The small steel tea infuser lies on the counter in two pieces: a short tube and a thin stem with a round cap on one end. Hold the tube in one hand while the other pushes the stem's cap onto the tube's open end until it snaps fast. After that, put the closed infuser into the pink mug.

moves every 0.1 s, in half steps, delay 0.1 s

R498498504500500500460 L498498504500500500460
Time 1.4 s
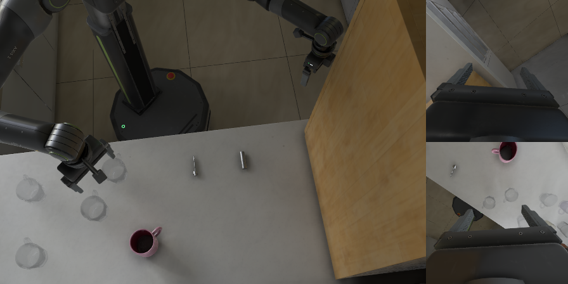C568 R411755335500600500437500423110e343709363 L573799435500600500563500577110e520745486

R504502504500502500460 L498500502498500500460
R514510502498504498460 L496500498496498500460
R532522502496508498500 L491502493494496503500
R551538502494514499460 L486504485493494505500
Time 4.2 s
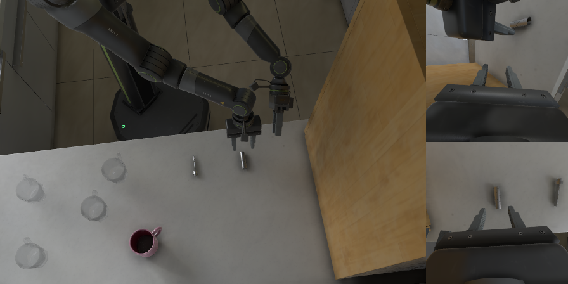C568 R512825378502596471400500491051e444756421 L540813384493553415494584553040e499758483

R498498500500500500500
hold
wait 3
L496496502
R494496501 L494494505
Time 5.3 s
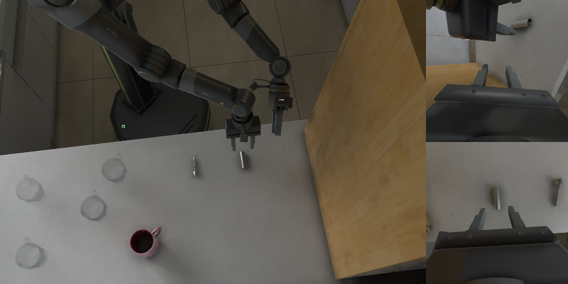C568 R512825377502596471400500491051e444756421 L540813384493553415494584553040e498758484

R498498502500500500481
R498504500
R498510498
R496522496
R497536494
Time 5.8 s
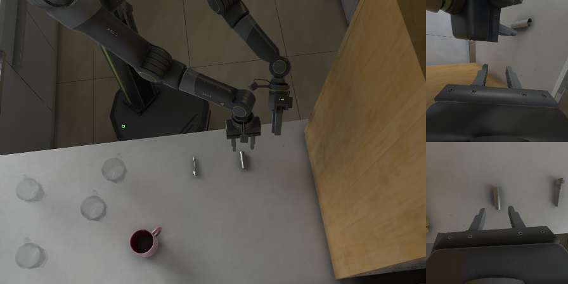C568 R512826377502596471400500491050e444756420 L540813384493553415494584553040e498758484

R497542494
R497540494
R498530496
R496518496500498498500
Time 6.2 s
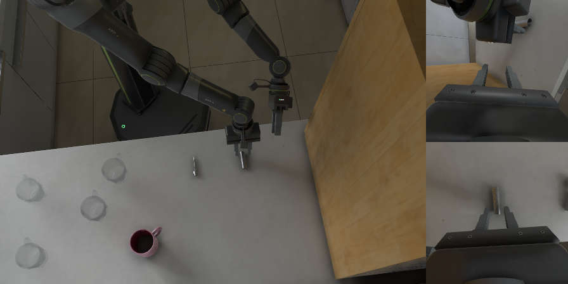C568 R512835376502596471400499491032e448752416 L540813384493553415494584553040e498758484

hold
R494500503
hold
hold
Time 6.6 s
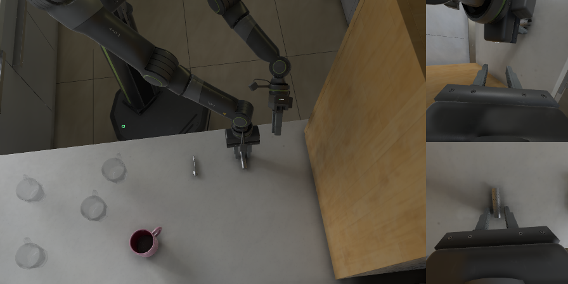C568 R512838375503596471400500490032e450750414 L540813384493553415494584553040e498758484

hold
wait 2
R496494502
hold
hold
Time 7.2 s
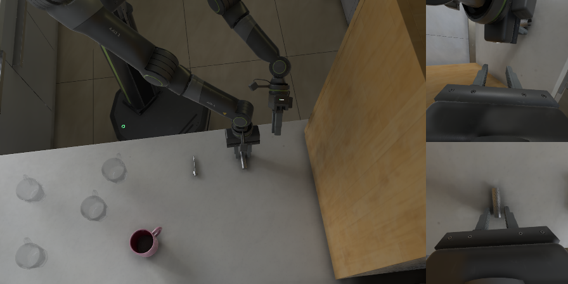C568 R512838375503596471400500490032e450750414 L540813384493553415494584553040e498758484

R494496503500500500468
hold
hold
hold
hold
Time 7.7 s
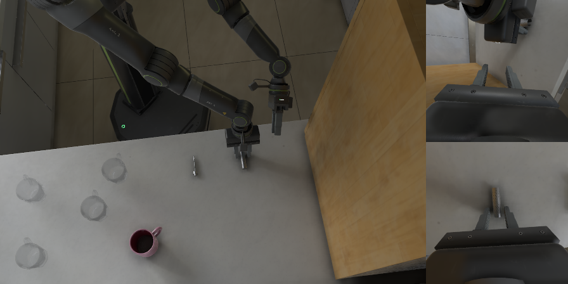C568 R512838375503596471400500490031e450750414 L540813384493553415494584553040e498758484

hold
hold
hold
R496488500
R498478500500496500500
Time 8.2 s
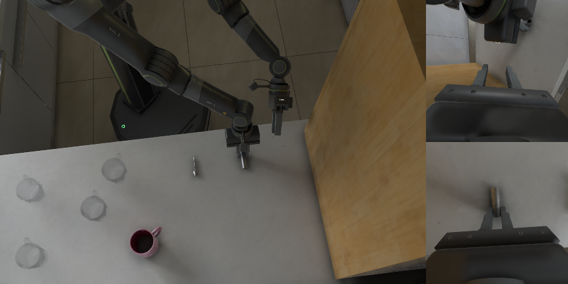C568 R512838375503596471400500490017e450750414 L540813384493553415494584553040e498758484

R502468502500482498500
R504458500500466496500
R508456499499448492500
R514458500499432490500
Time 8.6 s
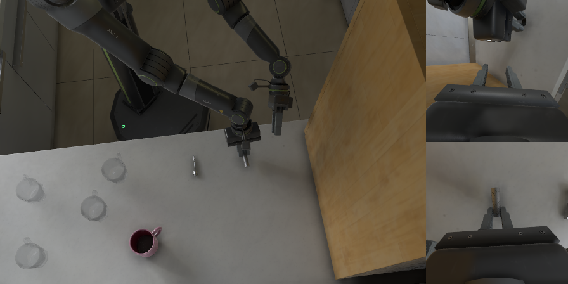C568 R513832375508596472403502477017e444756418 L540813384493553415494584553040e498758484

R517460506499422490500
R519460512499416488500
R518462518499414488500
R515462522499416488500
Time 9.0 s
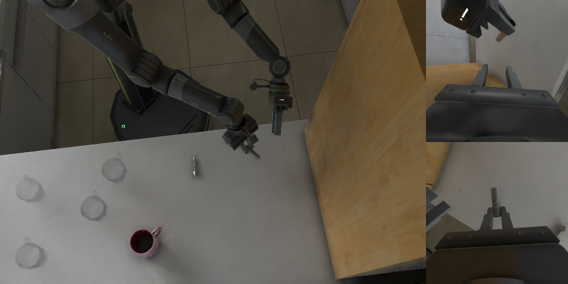C568 R517823376530594482432508428017e436761420 L539813384493553415494584553040e498758484

R512460531499416488500
R510460537499416490500
R511462541499416490500
R511464545501422490500
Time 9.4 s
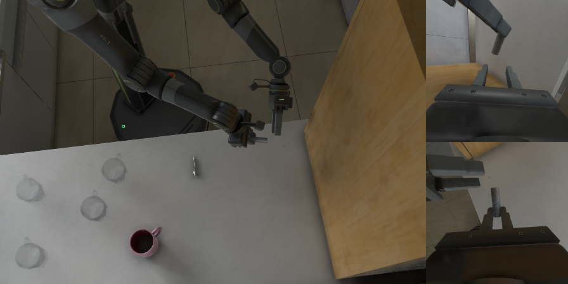C568 R520814382542591506490511401017e433762416 L539813384493553415494584553040e498758484

R517466544499436490500
R525472539499454494500
R530480533500472496500
R531486525500488498500
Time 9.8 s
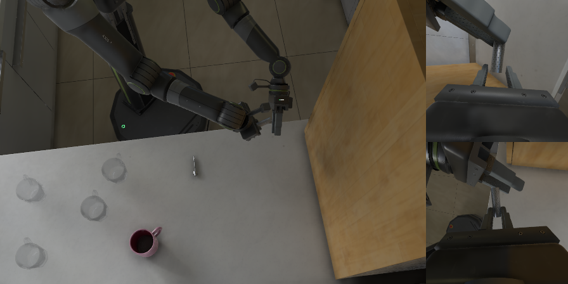C568 R525808392540588526538510408017e438758413 L540813384493553415494584553040e498758484

R524490517
R515492510
hold
R500498502
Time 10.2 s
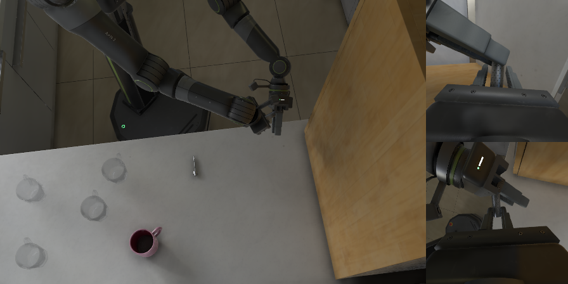C568 R531806395539588528543510410017e443755413 L540813384493553415494584553040e498758484

hold
hold
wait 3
R498500500
hold
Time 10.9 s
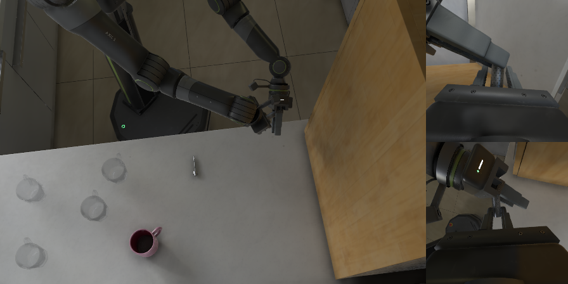C568 R531806395539588528543509410017e443755413 L540813384493553415494584553040e498758484

hold
hold
L496496500500500500460
L496494500
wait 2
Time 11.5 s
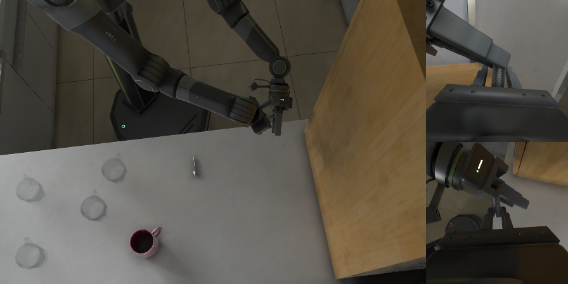C568 R531806395539588528543509410017e443755413 L539812384493553415494584553040e498758484

hold
hold
R498498502
hold
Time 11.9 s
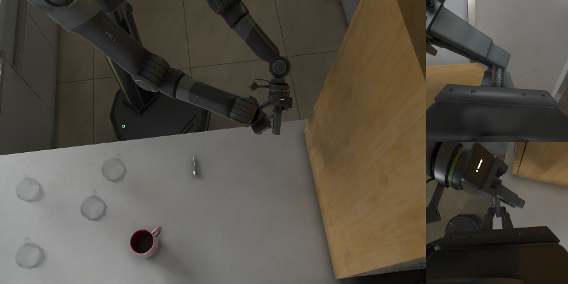C568 R531806395539588528543509410017e443755413 L539812384493553415494584553017e498758484

hold
R498498502500500500519
hold
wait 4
L498498502
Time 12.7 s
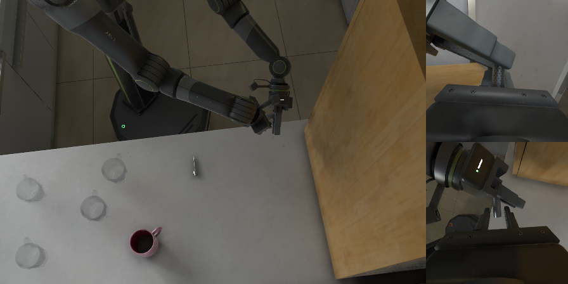C568 R531806395539588528543509410036e443755413 L539812384493553415494584553017e498758484

hold
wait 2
R492494499500500500510
R485490494500498500500
R473488489496494500500
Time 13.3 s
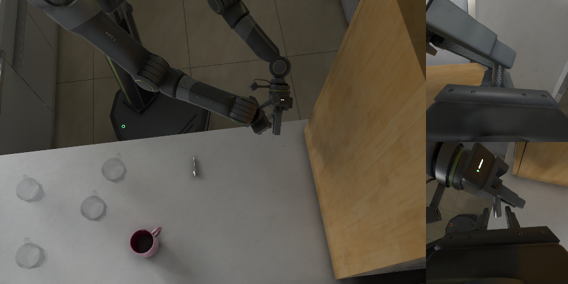C568 R531806395539588528543510410036e443755413 L540812384493553415494584553017e498758484

R458488483492488503500 L496496502498498502500
R437496475485478508500 L492494501499496510500
R420506467475464511500 L488494499498492520500
R407520462465452514500 L481492496496484537500
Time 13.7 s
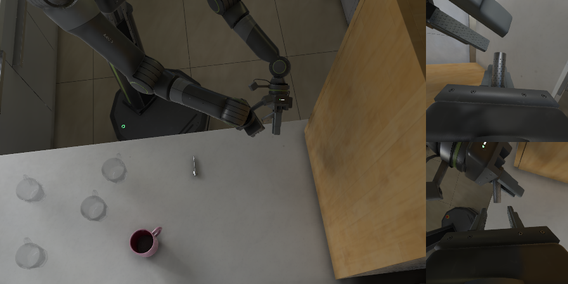C568 R522804391534590526551505414046e438758412 L539812384493552415490584553017e498758484

R401528459460444517500 L475490493496478553500
R399532459458440519500 L471486491495474565500
R398532457458438519500 L471484491492472571500
R400532457458438519500 L469486493492472573500
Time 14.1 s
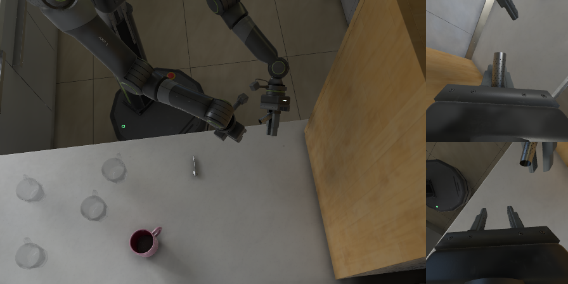C568 R501810382516598508581492443046e430764416 L535811382488546412451575546017e497758483

R400532457456438519500 L469486491494470573500
R407532458458442517500 L471484491494470573500
R417534459462448516500 L471484491492470573500
R438536467471460513500 L475488493493474565500
